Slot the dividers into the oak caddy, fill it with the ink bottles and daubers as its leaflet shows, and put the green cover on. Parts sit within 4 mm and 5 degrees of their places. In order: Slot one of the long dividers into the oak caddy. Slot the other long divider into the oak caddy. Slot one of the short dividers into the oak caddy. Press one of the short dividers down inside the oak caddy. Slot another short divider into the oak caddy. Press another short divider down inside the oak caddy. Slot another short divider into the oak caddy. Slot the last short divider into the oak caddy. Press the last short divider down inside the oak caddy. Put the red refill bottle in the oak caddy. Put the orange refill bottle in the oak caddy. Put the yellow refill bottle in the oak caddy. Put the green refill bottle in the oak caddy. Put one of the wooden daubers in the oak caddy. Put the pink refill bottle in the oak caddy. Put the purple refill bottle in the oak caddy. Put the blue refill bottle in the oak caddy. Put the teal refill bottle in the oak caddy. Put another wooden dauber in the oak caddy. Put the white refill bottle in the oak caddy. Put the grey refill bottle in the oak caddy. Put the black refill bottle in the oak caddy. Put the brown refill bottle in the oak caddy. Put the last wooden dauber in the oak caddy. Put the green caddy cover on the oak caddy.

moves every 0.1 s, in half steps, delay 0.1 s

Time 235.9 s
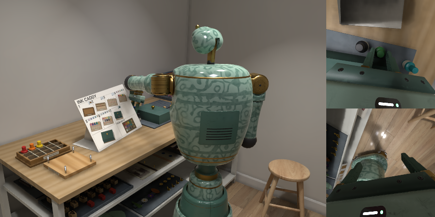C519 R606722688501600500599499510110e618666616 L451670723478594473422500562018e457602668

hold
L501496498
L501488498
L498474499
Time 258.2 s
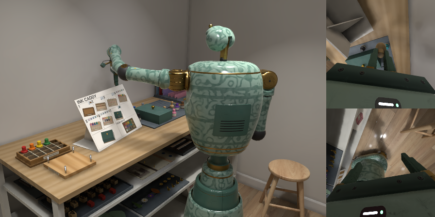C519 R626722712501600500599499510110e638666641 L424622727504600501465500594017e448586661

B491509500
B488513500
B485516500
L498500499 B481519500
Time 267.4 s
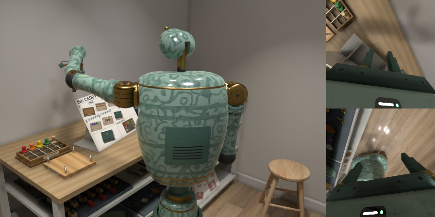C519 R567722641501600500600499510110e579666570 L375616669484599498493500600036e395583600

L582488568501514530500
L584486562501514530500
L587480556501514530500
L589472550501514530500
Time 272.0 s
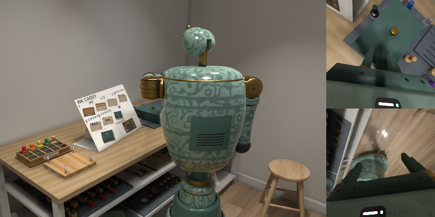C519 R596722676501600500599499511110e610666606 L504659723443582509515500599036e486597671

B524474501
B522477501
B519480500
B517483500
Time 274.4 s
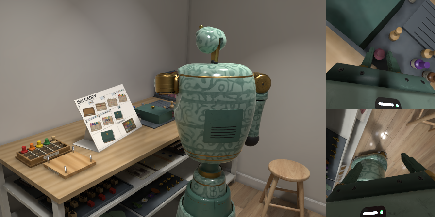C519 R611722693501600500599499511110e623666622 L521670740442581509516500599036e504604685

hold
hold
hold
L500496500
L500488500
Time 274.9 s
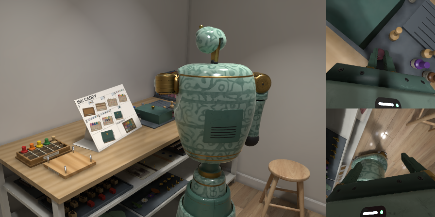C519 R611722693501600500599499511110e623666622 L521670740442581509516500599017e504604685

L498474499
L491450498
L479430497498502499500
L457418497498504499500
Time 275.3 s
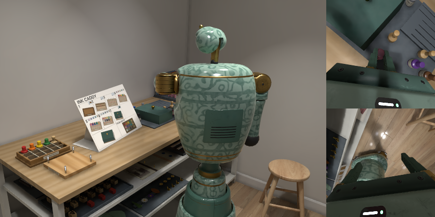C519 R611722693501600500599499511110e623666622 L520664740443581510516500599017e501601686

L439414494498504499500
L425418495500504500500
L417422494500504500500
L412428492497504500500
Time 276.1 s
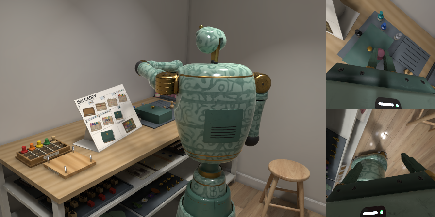C519 R611722693501600500599499511110e623666622 L486631738444582514524499597017e465580676

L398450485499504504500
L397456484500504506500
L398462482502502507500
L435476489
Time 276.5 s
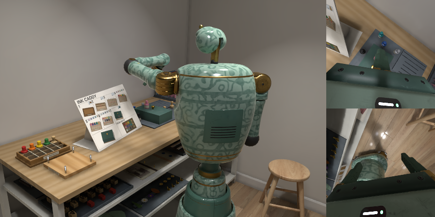C519 R611722693501600500599499511110e623666622 L464621734442580516527500596000e452579666

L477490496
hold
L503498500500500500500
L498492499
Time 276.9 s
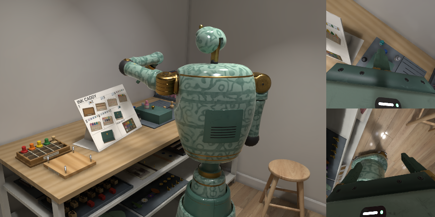C519 R611722693501600500599499511110e623666622 L459619734441579517527500596000e450579664

L498482499500500500536
L506476500
L513474501500498500500
L517494502500496500500
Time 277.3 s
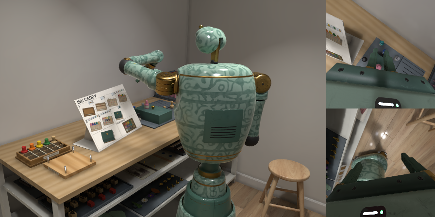C519 R611722693501600500599499511110e623666622 L459616733442579517527500596033e451577664

L523524504498494499500
L533556505500492497500
L539578505500492497500
L540588506500492497500
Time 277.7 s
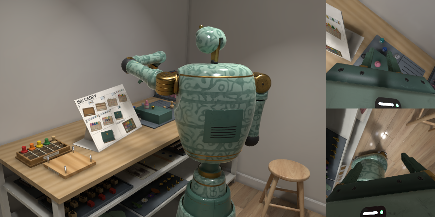C519 R611722693501600500599499511110e623666622 L465622734442580513522500598036e455579669

L537588506500492497500
L530578505500494497500
L520564502500496497500
L511546499
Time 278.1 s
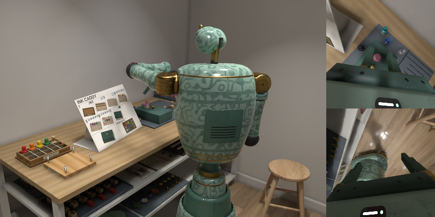C519 R611722693501600500599499511110e623666622 L471638736442581510517500599036e460586673

L504530498
L503514500500500500500
hold
hold
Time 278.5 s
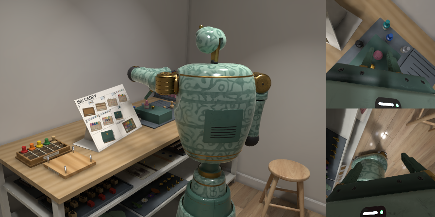C519 R611722693501600500599499511110e623666622 L473646736443581509516500599036e461590674

hold
L500506497
L501516496
L501528496
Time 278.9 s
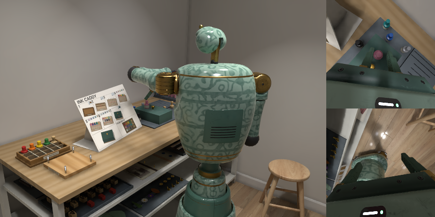C519 R611722693501600500599499511110e623666622 L473648735443581509516500599036e461591674

L501532498
L501528498
L500518500
L500508500
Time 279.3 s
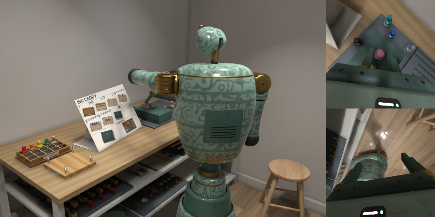C519 R611722693501600500599499511110e623666622 L473653735443581509516500599036e462594674

hold
hold
L500498497500500500464
hold
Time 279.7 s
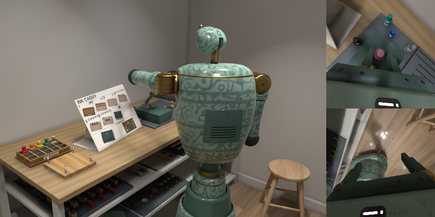C519 R611722693501600500599499511110e623666622 L473654735443581509516500599021e462595674

hold
hold
L500498500
L500488500
L500474500
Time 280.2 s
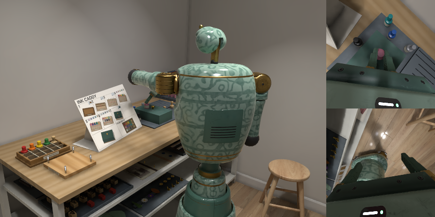C519 R611722693501600500599499511110e623666622 L473654735443581509516500599017e462595674

L489454501
L475438502500500497500
L451432502500500494500
L429430502498500493500
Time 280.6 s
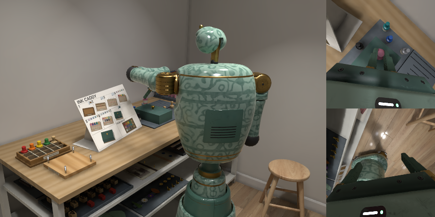C519 R611722693501600500599499511110e623666622 L469643736444582509516500599017e459590673

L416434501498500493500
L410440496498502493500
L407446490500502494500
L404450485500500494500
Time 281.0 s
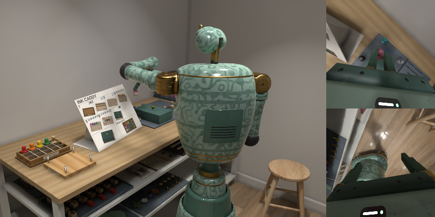C519 R611722693501600500599499511110e623666622 L449628735449586508517501598017e449584664

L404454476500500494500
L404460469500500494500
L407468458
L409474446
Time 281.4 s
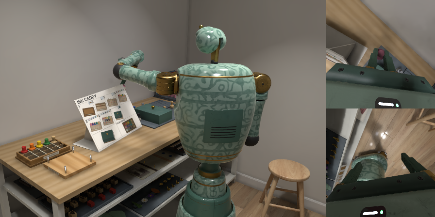C519 R611722693501600500599499511110e623666622 L428620729453588508517500598017e441583654

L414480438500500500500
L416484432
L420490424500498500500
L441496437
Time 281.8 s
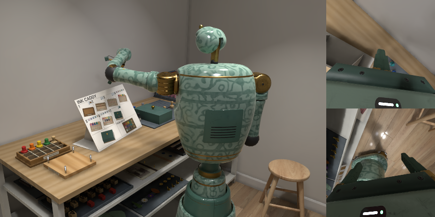C519 R611722693501600500599499511110e623666622 L412617716453588508517500598000e435583643

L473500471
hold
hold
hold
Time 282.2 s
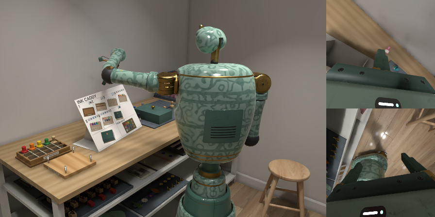C519 R611722694501600500599499511110e623666622 L406617711453588508517500599000e431584635

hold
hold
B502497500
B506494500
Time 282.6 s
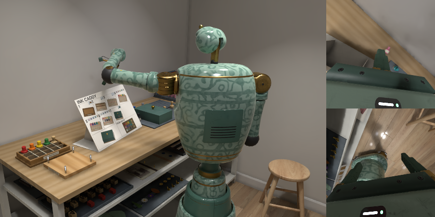C519 R611722694501600500599499511110e624666623 L406617711453588508517500599000e432584636

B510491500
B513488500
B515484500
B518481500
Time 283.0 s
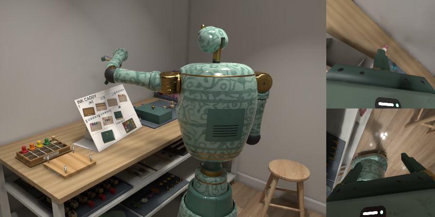C519 R615722699501600500599499511110e627666627 L410617716453588508517500599000e435584640

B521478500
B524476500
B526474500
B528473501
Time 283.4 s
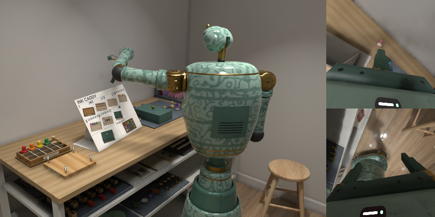C519 R625722711501600500599499511110e637666640 L420617728453588508517500599000e445584653

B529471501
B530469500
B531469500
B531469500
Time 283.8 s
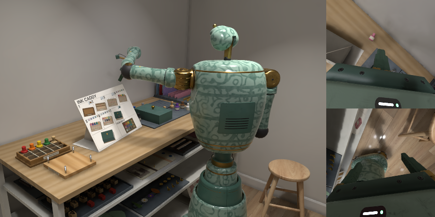C519 R634722723501600500599499511110e645666650 L430617740453588508517500599000e453584663

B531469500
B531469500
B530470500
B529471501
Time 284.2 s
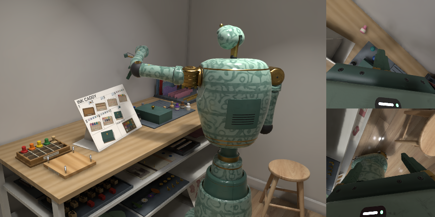C519 R647722740501600500599499511110e660666669 L443617757453588508517500599000e468584682

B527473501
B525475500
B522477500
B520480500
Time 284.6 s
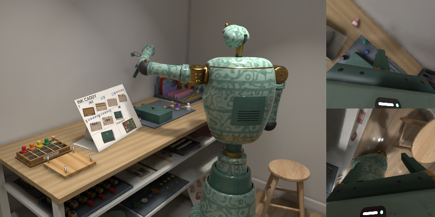C519 R657722752501600500599499511110e670666681 L452617769453588508516500599000e478584693

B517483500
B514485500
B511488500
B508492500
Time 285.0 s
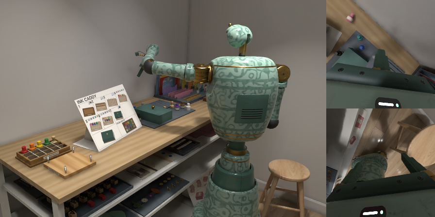C519 R663722759501600500599499511110e675666688 L458617776453588508516500599000e483584701

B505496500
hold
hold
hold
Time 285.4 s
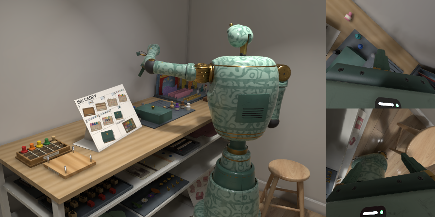C519 R663722760501600500599499511110e676666689 L459617777453588508516500599000e484584702

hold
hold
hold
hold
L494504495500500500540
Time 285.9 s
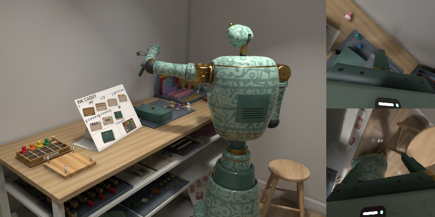C519 R663722760501600500599499511110e676666689 L459617777453588508516500599000e484584702

L487510488497502500540
L475518477494504500540
L463526467491506498518
L448538456489508498500
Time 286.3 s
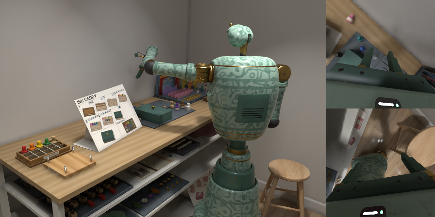C519 R663722760501600500599499511110e676666689 L453621772454589505519504598045e483585698

L436546449487510499500
L431548445487512499500
L431550442487512499500
L431550442486510501500
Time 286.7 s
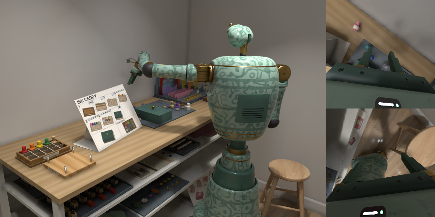C519 R663722760501600500599499511110e676666689 L439632761455589500527513595045e481588691

L428550442486510501500
L430548443486512501500
L430550443485512502500
L434554445486512504500
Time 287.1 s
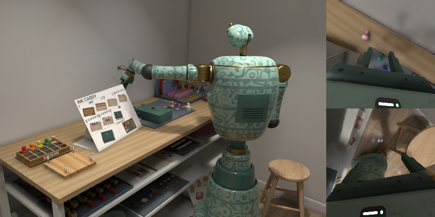C519 R663722760501600500599499511110e676666689 L425641750454589495534523591045e480590687

L440556447489510504500
L449556452493508502500
L459556459496504502500
L467558462496502502500
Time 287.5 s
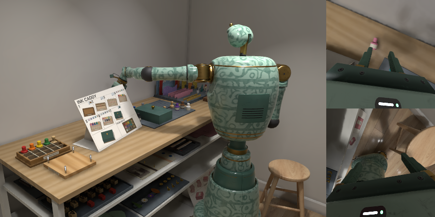C519 R663722760501600500599499511110e676666689 L412655738453588491539531587045e480593686

L473560468496502502500
L480554471499502501500
L486546477
L490530484
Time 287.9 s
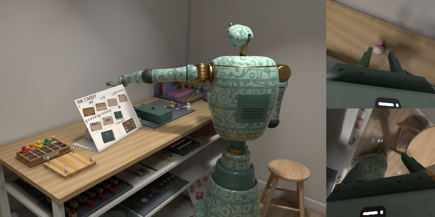C519 R663722760501600500599499511110e676666689 L407667732452587490540533586045e481597687

L497518492
L500508497
hold
hold
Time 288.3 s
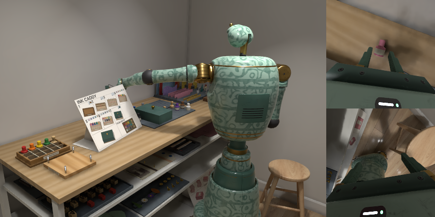C519 R663722760501600500599499511110e676666689 L406670731452587490540532586045e481598688

hold
L497504497
L496512496
L494520495
L494524495
L494526492
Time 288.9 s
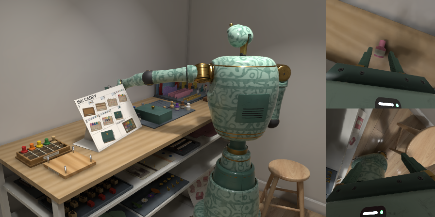C519 R663722760501600500599499511110e676666689 L405673730452587490540532586045e482600690

L495524493
L498518493
L498512496
L500506497
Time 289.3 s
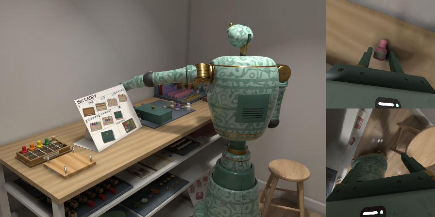C519 R663722760501600500599499511110e676666689 L404678729452587490540532586045e483603691

hold
hold
L500502500500500500460
L500502500500500500460
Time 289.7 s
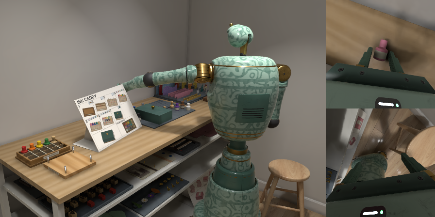C519 R663722760501600500599499511110e676666689 L404678728451587490540532586033e483603691

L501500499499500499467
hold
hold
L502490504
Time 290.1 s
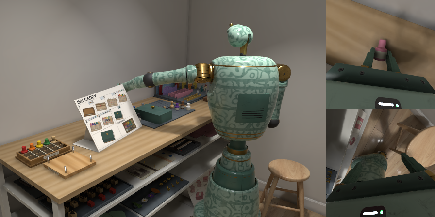C519 R663722760501600500599499511110e676666689 L404678728452587490540533586032e483603691

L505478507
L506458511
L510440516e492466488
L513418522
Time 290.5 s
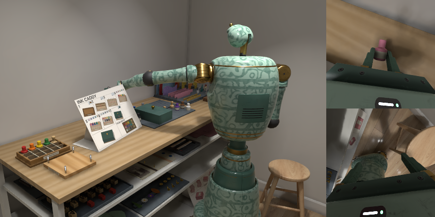C519 R663722760501600500599499511110e676666689 L405672730452587490540533586032e482600690

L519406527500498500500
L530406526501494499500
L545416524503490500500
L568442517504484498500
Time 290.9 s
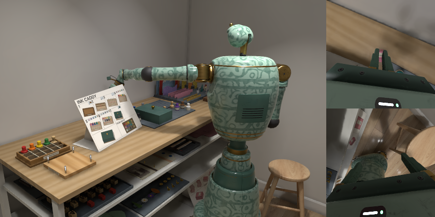C519 R663722760501600500599499511110e676666689 L412651737452587489537531587000e480592685

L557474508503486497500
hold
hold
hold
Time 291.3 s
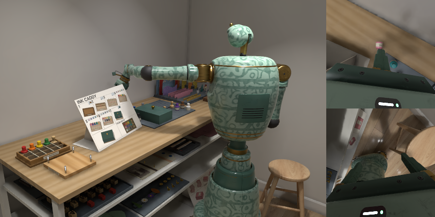C519 R663722760501600500599499511110e676666689 L419648738454588487532530590000e480591682

hold
L500502497504498501540
L497508497507496504540
L493516493512492505534
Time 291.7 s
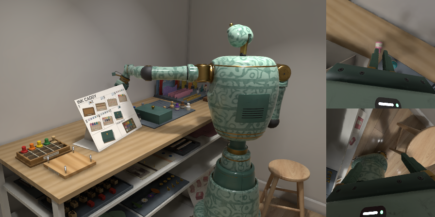C519 R663722760501600500599499511110e676666689 L419648738454588489531528591027e480590682

L491522492517490507500
L490528491520488510500
L487530491522488511500
L485536490522488511500
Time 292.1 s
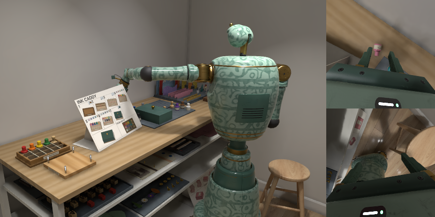C519 R663722760501600500599499511110e676666689 L417653736449586496522518596046e479590677

L484540485521488513500
L484546485518490513500
L482550484515492513500
L484544485512494511500
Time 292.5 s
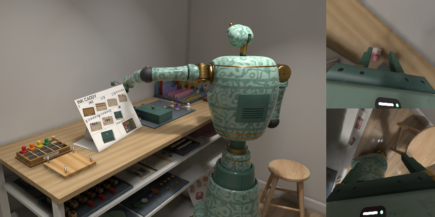C519 R663722760501600500599499511110e676666689 L412664733440580503512505599046e480591674

L488536487509496508500
L492524491506498505500
L497514495504498504500
L499506499
